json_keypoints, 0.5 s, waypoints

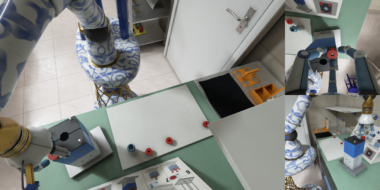R 530 -216 1082, 0 0 -100, -40 -91 0, 35, tips 0 -26 147, 22 12 146, -22 13 146. Base. Camera 671 -16 1535, -46 19 -87, 33 94 3
{"arm": {"points": [529.7, -216.2, 1201.6, 541.2, -191.0, 1081.6, 518.8, -241.6, 1081.6], "thumb": [0.0, -25.6, 146.6], "index": [22.1, 12.5, 146.4], "middle": [-22.4, 13.3, 146.5]}, "base": [0.0, 0.0, 0.000]}

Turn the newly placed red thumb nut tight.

{"arm": {"points": [529.8, -217.0, 1202.0, 510.9, -197.2, 1081.9, 549.5, -236.7, 1082.0], "index": [21.4, 11.9, 146.4], "middle": [-22.6, 13.4, 146.4]}}
